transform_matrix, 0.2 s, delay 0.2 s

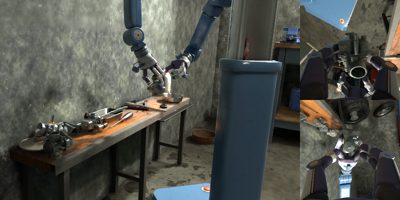R 424 53 258, -54 74 -39, -83 -55 11, 49, tips 0 -34 146, 12 32 147, -12 32 147. L 365 121 220, -5 -49 -87, 90 35 -25, 52, tips 0 43 145, 12 -28 146, -12 -24 146. Camera -862 554 460, 93 -30 -23, -30 -95 5
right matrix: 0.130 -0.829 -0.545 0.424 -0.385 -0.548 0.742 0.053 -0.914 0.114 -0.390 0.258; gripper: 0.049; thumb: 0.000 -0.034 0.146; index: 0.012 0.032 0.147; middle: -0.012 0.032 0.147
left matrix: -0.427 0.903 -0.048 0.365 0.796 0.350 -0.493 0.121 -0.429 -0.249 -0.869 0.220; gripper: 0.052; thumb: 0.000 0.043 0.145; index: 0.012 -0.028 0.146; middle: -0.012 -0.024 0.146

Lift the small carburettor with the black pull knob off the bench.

right matrix: 0.127 -0.833 -0.539 0.409 -0.388 -0.542 0.745 0.075 -0.913 0.115 -0.392 0.247; middle: -0.012 0.033 0.147
left matrix: -0.414 0.910 -0.042 0.366 0.801 0.342 -0.491 0.122 -0.432 -0.237 -0.870 0.221; gripper: 0.037; thumb: 0.000 0.013 0.138; index: 0.012 -0.003 0.138; middle: -0.012 -0.004 0.140
